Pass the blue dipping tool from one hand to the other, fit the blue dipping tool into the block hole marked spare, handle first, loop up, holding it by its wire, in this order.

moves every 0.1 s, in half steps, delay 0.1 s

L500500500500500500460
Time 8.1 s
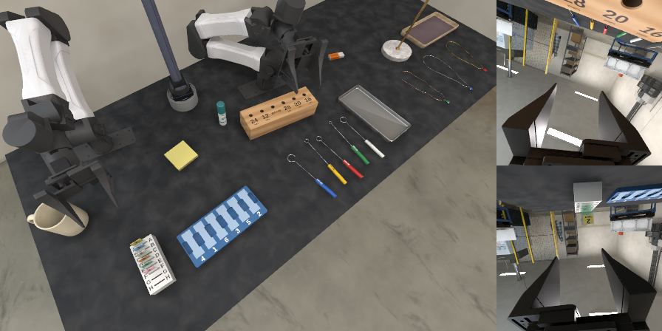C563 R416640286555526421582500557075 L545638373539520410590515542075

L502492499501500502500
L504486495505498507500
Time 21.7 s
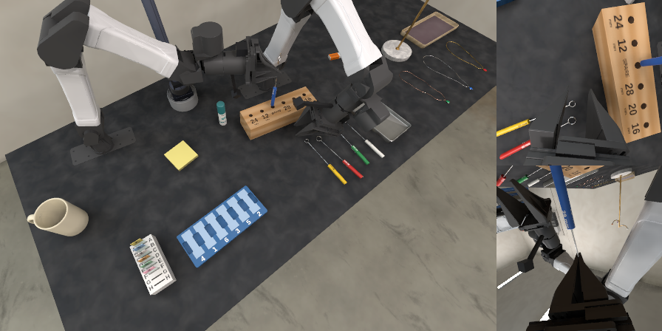C563 R523622382600501505496485599001 L536655357452587507495490599034

hold
hold
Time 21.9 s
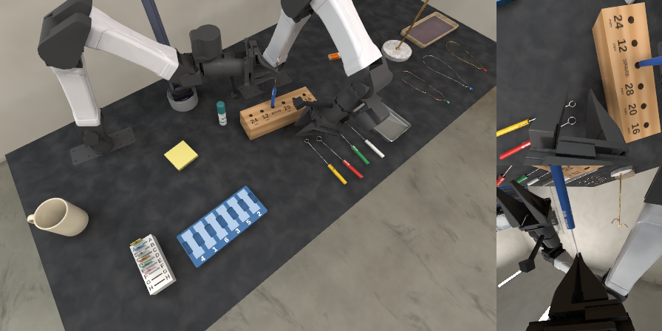C563 R522623382600499505495485599001 L536655357452587507495490599034

hold
R502506499
R503514500
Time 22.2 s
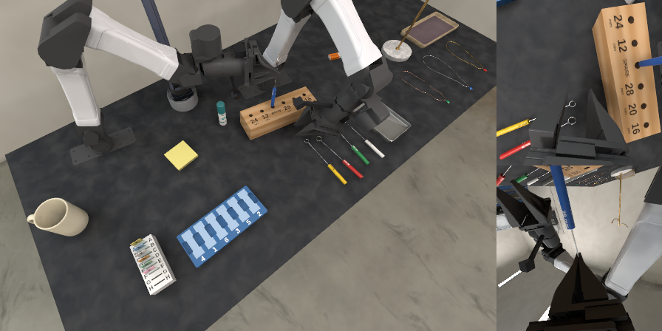C563 R522623382600499504495485599001 L536655357452587507495490599034

R501518502
R502520499500500500500
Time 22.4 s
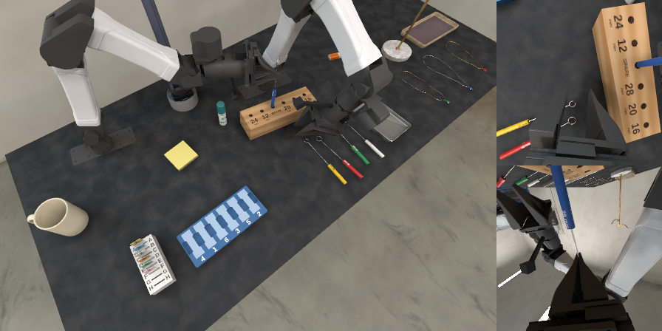C563 R523624382600499505495485599001 L536655357452587507495490599034

R502526499
R501534502
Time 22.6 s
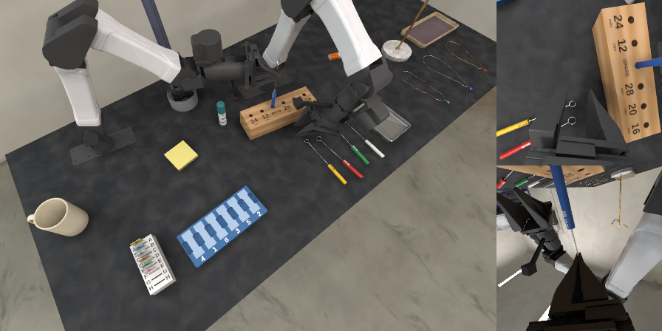C563 R523626382600499504496485599001 L536655357452587507495490599034

R501538502
R502538499
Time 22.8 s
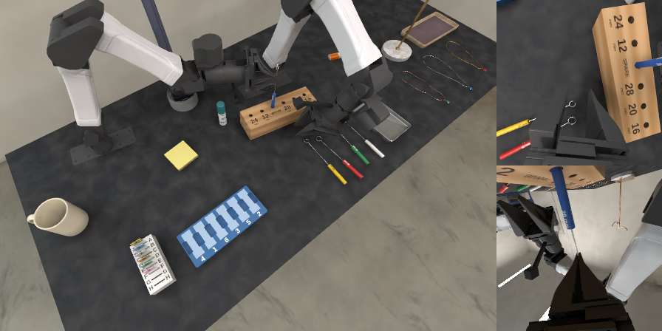C563 R523629382600499504496485599001 L536655357452587507495490599034

R500536500
R498530501
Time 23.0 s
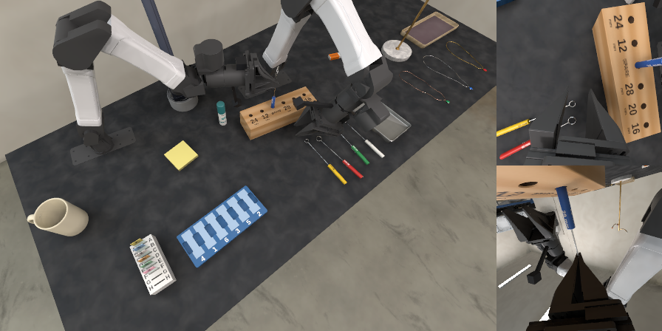C563 R523633382600500504496485599001 L536655357452587507495490599034

R498524501
R500518500
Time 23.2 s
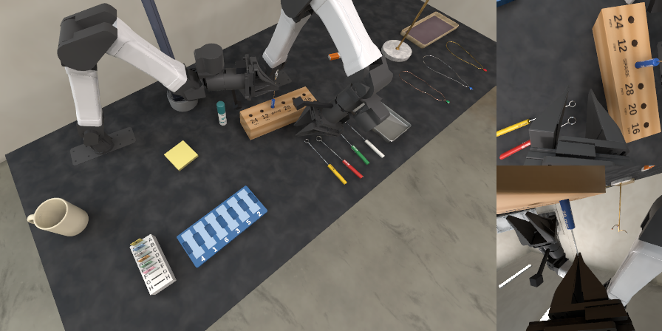C563 R523635382600499504496485599001 L536655357452587507495490599034

R500512500
hold
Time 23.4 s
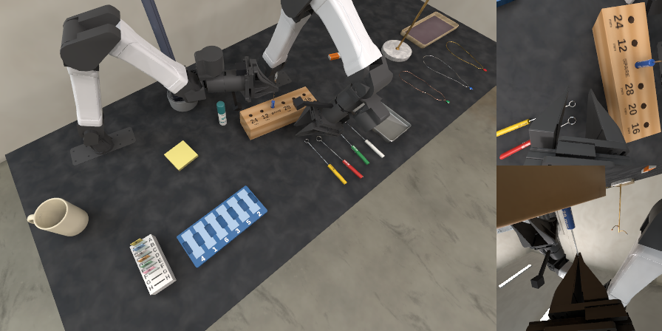C563 R523637382600499504496485599001 L536655357452587507495490599034

hold
R500504500500500503540
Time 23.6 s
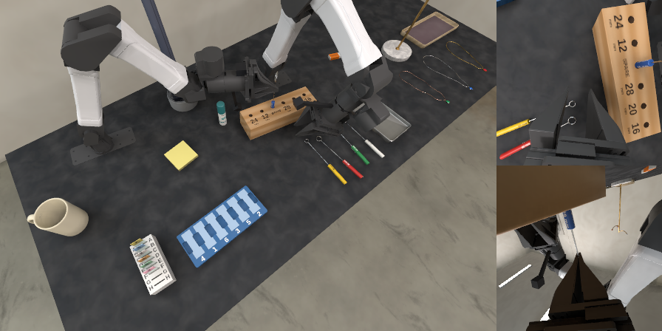C563 R523637382600499504496485599001 L536655357452587507495490599034

R500504500500500503540
R500504500501500502540
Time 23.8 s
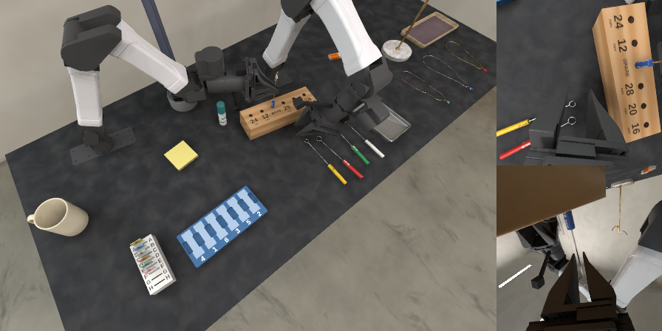C563 R523637382600500504496485599025 L536655357452587507495490599034

R500500500500498500530
hold
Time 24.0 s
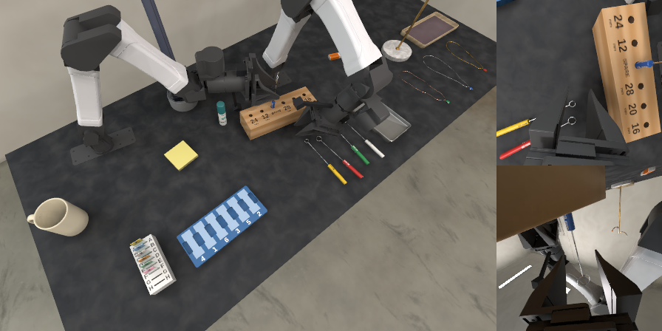C563 R523637382600500504496485599064 L536655357452587507495490599034

R500500500500500500500
R500498500
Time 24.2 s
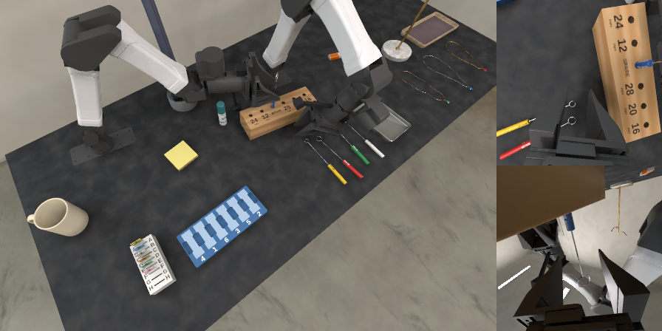C563 R523637382600500505495485599065 L536655357452587507495490599034

R499486498
R499472498
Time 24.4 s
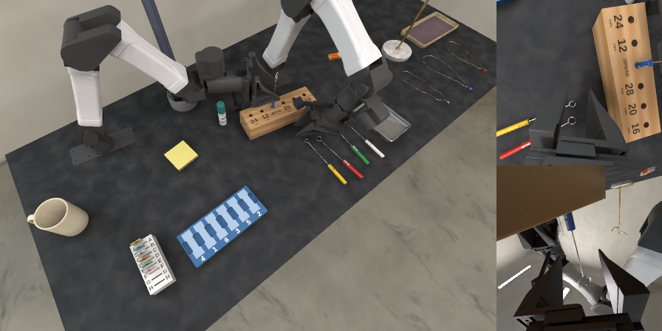C563 R523636382600500505495485599065 L536655357452587507495490599034

R496446498
R490426500
